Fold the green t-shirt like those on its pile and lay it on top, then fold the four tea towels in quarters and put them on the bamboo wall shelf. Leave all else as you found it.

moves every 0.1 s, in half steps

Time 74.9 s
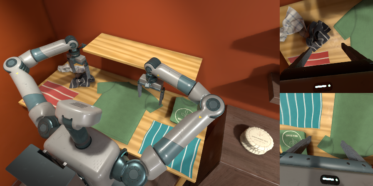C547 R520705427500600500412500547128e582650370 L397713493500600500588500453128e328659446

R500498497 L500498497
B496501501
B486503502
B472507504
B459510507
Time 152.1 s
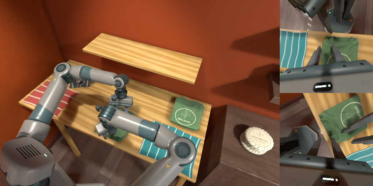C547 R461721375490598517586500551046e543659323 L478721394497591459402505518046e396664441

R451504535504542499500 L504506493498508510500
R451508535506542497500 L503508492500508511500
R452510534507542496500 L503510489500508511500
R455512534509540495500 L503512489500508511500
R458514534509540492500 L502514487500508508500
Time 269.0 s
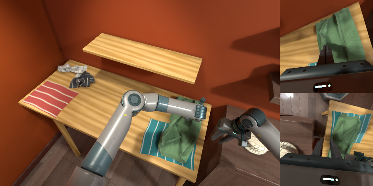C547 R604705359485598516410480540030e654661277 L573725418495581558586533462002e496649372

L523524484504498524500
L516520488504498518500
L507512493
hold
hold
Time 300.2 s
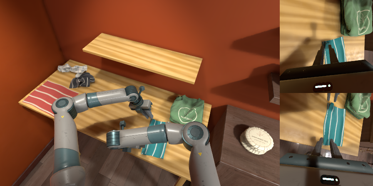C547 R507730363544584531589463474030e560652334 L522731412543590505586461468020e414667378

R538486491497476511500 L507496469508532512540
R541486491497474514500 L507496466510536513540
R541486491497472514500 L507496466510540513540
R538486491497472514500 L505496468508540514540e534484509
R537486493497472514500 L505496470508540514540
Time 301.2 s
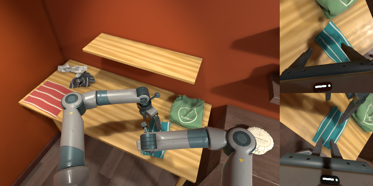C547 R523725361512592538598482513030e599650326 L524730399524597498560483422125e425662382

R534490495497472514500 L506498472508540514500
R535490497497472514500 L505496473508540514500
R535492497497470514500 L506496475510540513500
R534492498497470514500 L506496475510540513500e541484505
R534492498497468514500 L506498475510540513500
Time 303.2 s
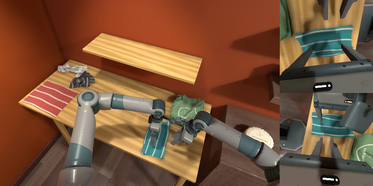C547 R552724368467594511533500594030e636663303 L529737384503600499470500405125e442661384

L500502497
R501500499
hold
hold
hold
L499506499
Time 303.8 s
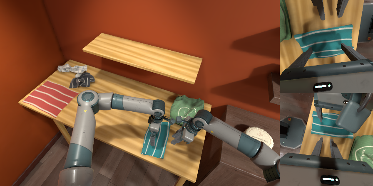C547 R552724369467594510531501595030e636664303 L529737384504600499469500405125e442661384

L499514499
L497526500499498501500
L493532501
L483526505
L470514509
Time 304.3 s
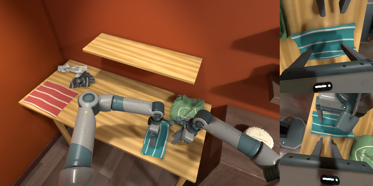C547 R552724369467594510531501595030e636664303 L529742384503600498469499405125e442664384

L461504512
L456500511
L456498511
L457498513501500501500
L457498513
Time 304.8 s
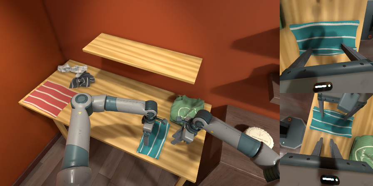C547 R552724369467594510531501595030e636664303 L520743387503600498469499405125e433665383

L457498513
L457496513
L457496513
L460492513500500497500e458494490
L461488512499500496500
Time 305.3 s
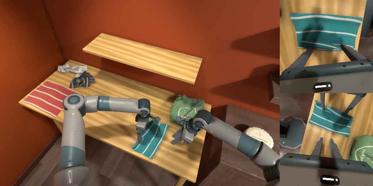C547 R552724369467594510531501595030e636664303 L510743390503600499469500405125e424665381

L471476508496500490500
L483466502495500486500
L496458498496500484500
L503456497495500486500
R500498497 L507460496496500490500
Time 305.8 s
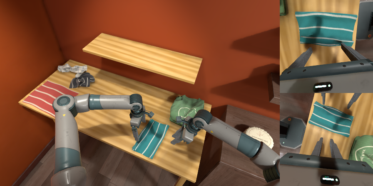C547 R552724369467594510531501595030e636664303 L506737391512599496469500405125e415664379

L507468496497500491500
L504480496
hold
hold
hold
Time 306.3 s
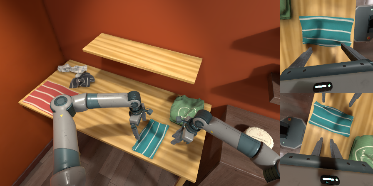C547 R552724369467594510531501595030e636664303 L507733391516599495469500405125e413663378

B500501500
B500509500
B500524500
B500539500
B500549500
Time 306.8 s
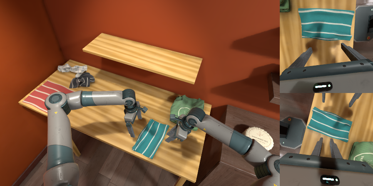C547 R542724373467594510531501595030e628664307 L497732396516599495469500405125e405663382

B500553500
B500549500
B500538500
B500523500
hold
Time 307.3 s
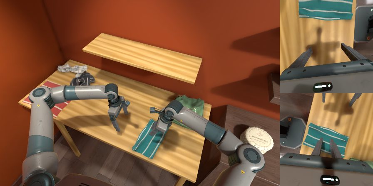C547 R522724382468594510531501595030e607664316 L478733404517598494469500405125e385663391

hold
hold
hold
hold
hold
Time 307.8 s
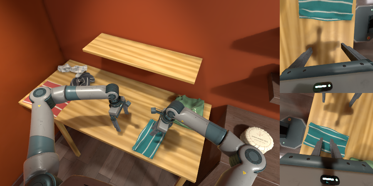C547 R523724382467594510531501595030e607664316 L478733404516599495469500405125e384663391

hold
hold
hold
hold
hold
R499500496500508500496 L504498499500494500460
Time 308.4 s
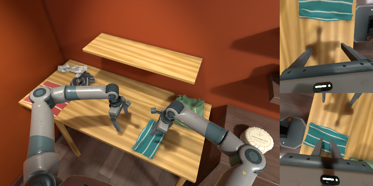C547 R523724382467594510531501595030e607664316 L478733404516599495469500405125e384663391

R496500493497516500500 L510498499499488501460
R492500491496526498500 L518498499499478501460
R489502488493534498500 L525498501497470500460
R488504487493540498500 L527498502497466500462
R488504487493542498500 L530498502496464501500
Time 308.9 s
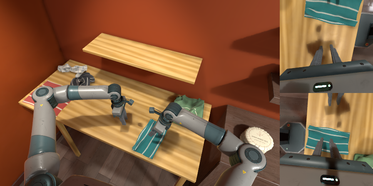C547 R522724380470595512546503589026e606662316 L482733405517599495483498402031e387663392

R486502488493542498500 L528498501497464503500
R486502488493540498500 L528498501497464503500
R486504488493542498500 L528498501496466501500
R488504487493542498500 L528498504497466500500
R488502487493542498500 L530498502497466500500e528492506
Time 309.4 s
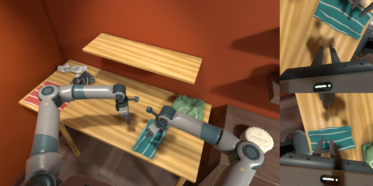C547 R519726378476596516574507567026e604660318 L488733406516599497512495401026e393662394

R488502487492542500500e483484514 L530496502499464501500
R486504485492542500500 L530496502497464503500
R486504485492542497500 L528498501496464501500
R486504488492542497500 L528498501496464501500
R486502488492540497500 L527498502497464500500
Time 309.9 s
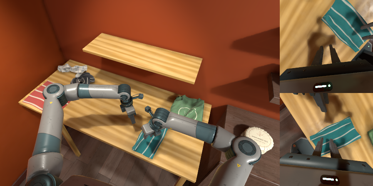C547 R516727376482597517590509543026e600656321 L494733406516599498535493407026e400661395

R488504487493540498500 L530498502497466500500
R488502487493542498500 L530498502497466500500
R488502487493542498500 L530498502496466501500
R486502488493542498500 L528498501497464503500
R488504487493542498500 L527498502497464503500
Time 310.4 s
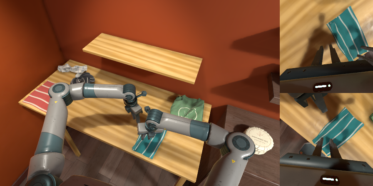C547 R513728373489598515599509510026e596654325 L501733408515599500561491421026e406660396

R488504487493542498500 L528498501499464501500
R486504485493542498500 L528498504497464500500
R488502487492542497500 L530498502497464500500
R486504488492542497500 L528498501496466501500e538496502
R486504488493542498500 L528498501496466501500e537490501
